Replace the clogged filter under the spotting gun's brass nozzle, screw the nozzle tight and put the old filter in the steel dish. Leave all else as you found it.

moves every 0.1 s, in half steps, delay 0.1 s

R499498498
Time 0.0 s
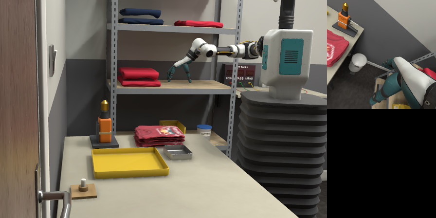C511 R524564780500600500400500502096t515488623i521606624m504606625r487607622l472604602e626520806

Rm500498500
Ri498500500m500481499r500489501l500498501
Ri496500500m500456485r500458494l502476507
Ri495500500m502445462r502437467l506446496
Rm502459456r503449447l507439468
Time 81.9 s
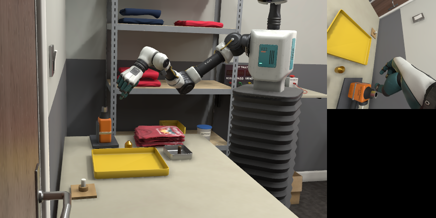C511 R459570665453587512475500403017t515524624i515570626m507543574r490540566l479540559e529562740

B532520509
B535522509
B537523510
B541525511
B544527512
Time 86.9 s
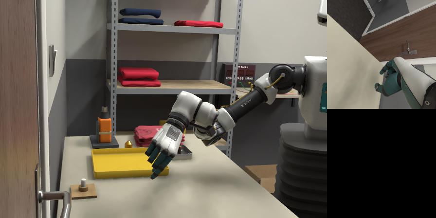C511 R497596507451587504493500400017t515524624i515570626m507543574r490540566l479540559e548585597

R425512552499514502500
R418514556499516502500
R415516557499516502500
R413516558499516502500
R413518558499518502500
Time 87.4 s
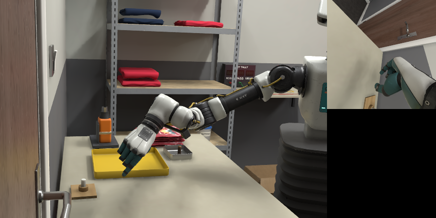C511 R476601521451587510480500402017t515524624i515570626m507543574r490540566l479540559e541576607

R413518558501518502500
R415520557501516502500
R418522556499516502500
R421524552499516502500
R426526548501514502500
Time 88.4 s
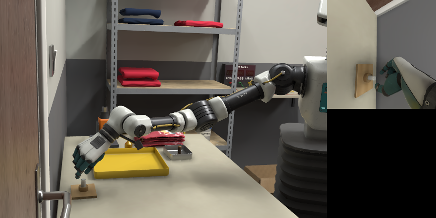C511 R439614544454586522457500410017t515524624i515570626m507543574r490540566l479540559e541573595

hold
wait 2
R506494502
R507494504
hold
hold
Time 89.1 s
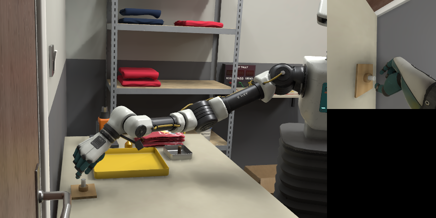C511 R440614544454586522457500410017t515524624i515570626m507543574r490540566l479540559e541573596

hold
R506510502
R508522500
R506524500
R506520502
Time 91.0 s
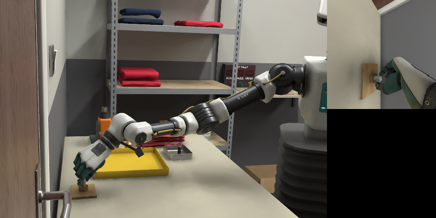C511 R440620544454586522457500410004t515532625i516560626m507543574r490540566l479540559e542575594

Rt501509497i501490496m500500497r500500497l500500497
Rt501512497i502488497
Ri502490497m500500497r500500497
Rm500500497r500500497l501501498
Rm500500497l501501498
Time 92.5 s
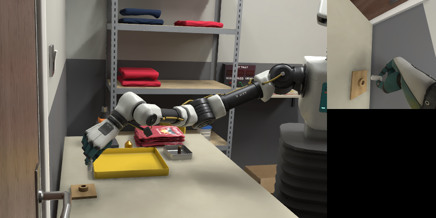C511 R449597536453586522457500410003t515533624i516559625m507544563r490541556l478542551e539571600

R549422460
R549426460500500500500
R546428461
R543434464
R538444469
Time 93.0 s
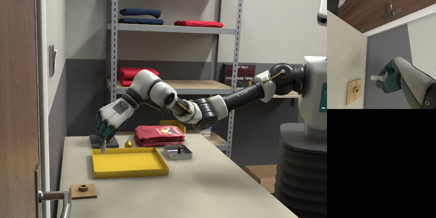C511 R460579526453586522457500410003t515533624i516559625m507545563r490543556l478542551e540571592

R532454476
R521470485
R512484495
hold
hold
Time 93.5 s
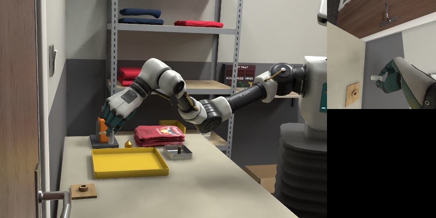C511 R466572521453586522457500410003t515533624i516559625m507545563r490543556l478542551e542570583

R501496502
hold
B499499500
B496498498
B491495496
B486492494
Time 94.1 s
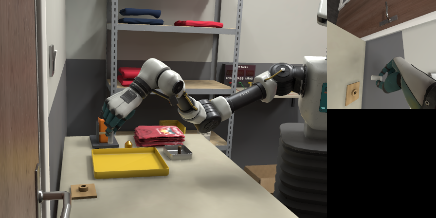C511 R465572523454586523456500410003t515533624i516559625m507545563r490543556l478542551e542570584

B481489492
B477487491
B474485489
B470483487
B466481486
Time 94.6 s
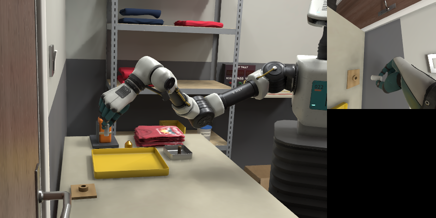C511 R458572544454586524453500412003t515533624i516559625m507545563r490543556l478542551e538570601

B462479485
B460478483
B458477482
B457476482
B456475481
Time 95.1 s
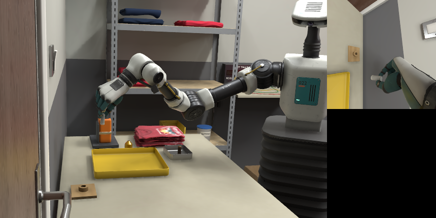C511 R448572584456586527447500415003t515533624i516559625m507545563r490543556l478542551e531570638

B455475481
B455475482
B455475482
B457476482
B458476482
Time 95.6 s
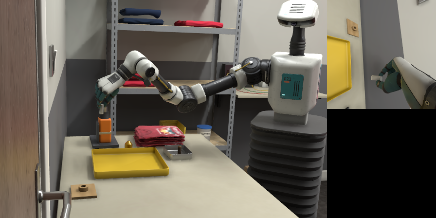C511 R441572627458586530441500419003t515533624i516559625m507545563r490543556l478542551e527570675

B461478483
B462479484
B465480485
B469482487
B472485489
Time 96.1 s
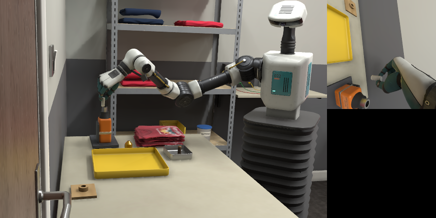C511 R437572660460586532437500422003t515533624i516559625m507545563r490543556l478542551e526570700

B476487490
B481489492
B486492494
B489494495
B494496497
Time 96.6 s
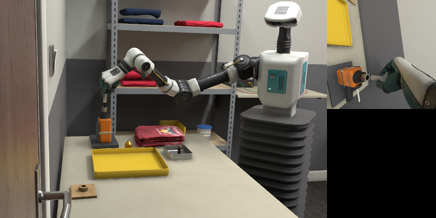C511 R436572679461586534435500424003t515533624i516559625m507545563r490543556l478542551e526570718

hold
hold
hold
hold
hold
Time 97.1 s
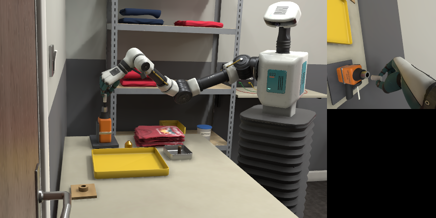C511 R436572681461586534434500425003t515533624i516559625m507545563r490543556l478542551e526570720

hold
R504510493502500499500
R504520485503500497500
R506514487502500499500
hold
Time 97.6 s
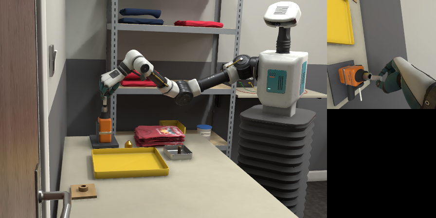C511 R436575679462586535434502425003t515533624i516559625m507545563r490543556l478542551e527572717

hold
hold
hold
hold
R502498501
hold
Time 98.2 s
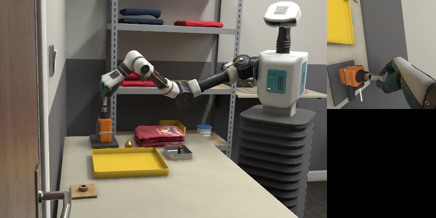C511 R436575679462585535434502425003t515533624i516559625m507545563r490543556l478542551e527572717

R502496501
hold
hold
hold
R504498501
R504502501
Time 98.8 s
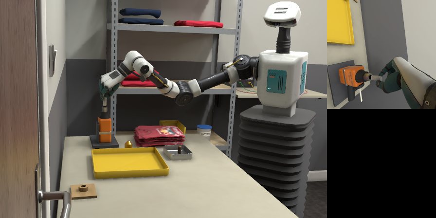C511 R436575679462586535434502425003t515533624i516559625m507545563r490543556l478542551e527572717

R504504501498494499500
R503504503498486499500
R505504504500478500500
R505506504500474500500
R506504502498478499500
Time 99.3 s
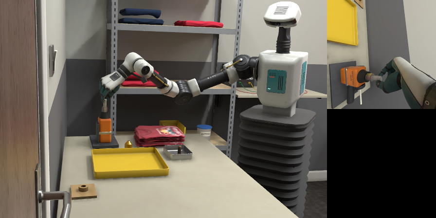C511 R436578679458586529446502416003t515533624i516559625m507545563r490543556l478542551e527571725

R504504501498488499500
R504504501500494500500
R504506501
R504506501
R502506501
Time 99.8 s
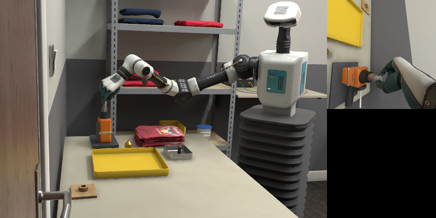C511 R436580679456586526452502412003t515533624i516559625m507545563r490543556l478542551e527571729

R502504501
R504506501
R504504501
hold
hold
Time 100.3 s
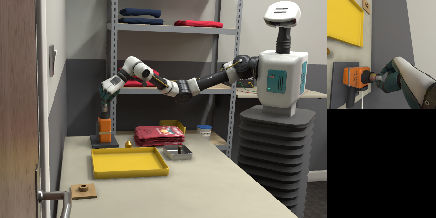C511 R436583679456586526452502413003t515533624i516559625m507545563r490543556l478542551e527572729

Rt501508497i501493498
R504496501t500503499i500498499
Rt500499500i500501500
Rt500497500i500503500
Rt500495500i500505500
Rt500482500i499518500m500498503r500498504l500499501
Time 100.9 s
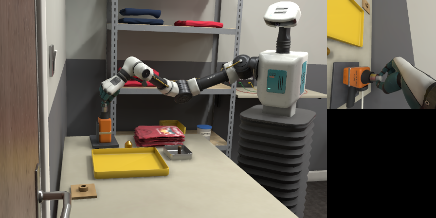C511 R436583679456586526452502413006t515532624i516561625m507545563r490543556l478542551e527572729

Rt500485500i499516500m500499503r500499504l501498505
Ri500511500m499499508r500498507l500499504
Ri500503500m499499507l500499503
Rm500500506r500500503l500500502
Rm500500504r500500502
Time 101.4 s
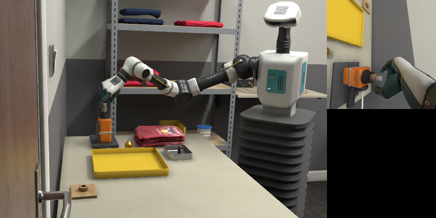C511 R436583679456586526452502413029t515516624i515578625m506543570r490541562l478540555e527572729

Rr500500502l500500502
R504492501r500500502
R504474501r500500502l500500502
R509460496
R536474481498498499500l501500501
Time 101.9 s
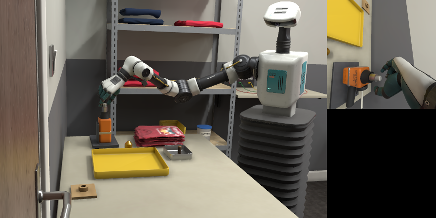C511 R436579679456586526452502413030t515515624i515578625m506543574r490541566l478540558e526570728

R564502466498494499500
R572526460498492499500l501499501
R569544461499492498500
R567558461499494498500
R562564464497494497500
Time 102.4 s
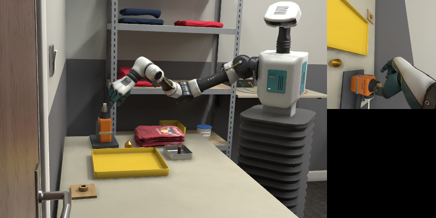C511 R450584670455586523456501410030t515515624i515578625m506543574r490541566l479539560e529575734

R557570468497492497500
R546574476499492498500
R539576480499492498500
R527570487499494498500
R517560492499496498500
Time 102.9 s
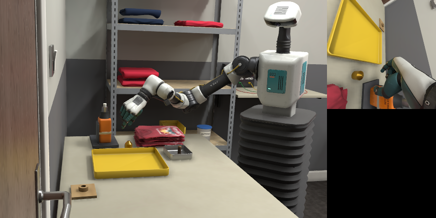C511 R465606662456588518463500407030t515515624i515578625m506543574r490541566l479539560e539589737

R509546496498496499500
R504522499
hold
R502496501
hold
R504500501
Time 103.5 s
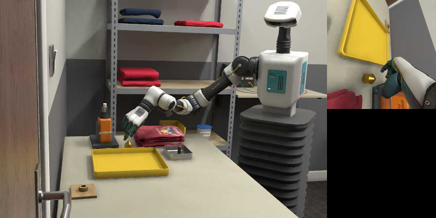C511 R466615661456588516465500406030t515515624i515578625m506543574r490541566l479539560e541591737

R503518503
R503536505
R503542503
R504534501
R504518501
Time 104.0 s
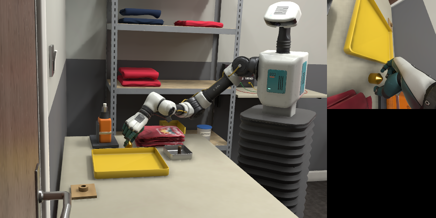C511 R466623661456588516465500406030t515515624i515578625m506543574r490541566l479539560e544594737

hold
R502498501
hold
Rt500506500i500495500
Rt500512500i500488500
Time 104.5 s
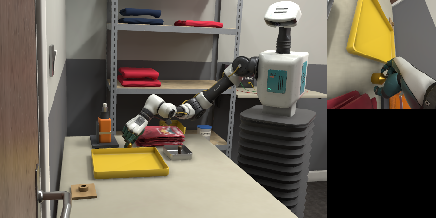C511 R466625662456588516465500406028t515516624i515577625m506543574r490541566l479539560e545595737

Rt500502500i500499500
Rt501506499i501494499m500500499r500500499l500500499
Rt501511497i502489497m500500497r500500497l500500497
Rt501518496i502483496l501500497
Rm500500497r500500497
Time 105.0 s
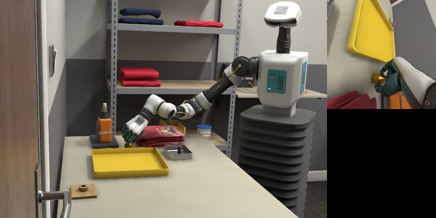C511 R466625662456588516465500406018t515524624i516570625m506543572r490540564l479539558e545595737

Rm500500497r500500497l501501497
Rm500500497
Rm500500497r500500497l500500498
Rm500500497r500500497l500500498
R502490501
R497464503500496500500m500500497r500501497l500501498
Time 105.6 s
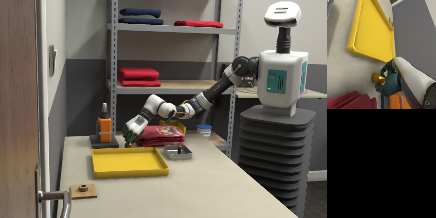C511 R466625662456588516465500406017t515524624i515570625m506543567r490540559l479539554e545595737

R492432508500492500500
R479408515500488500500
R469400522500486500500m500501498r499501499l500501499
R462396525500484500500
R461396526500484500500
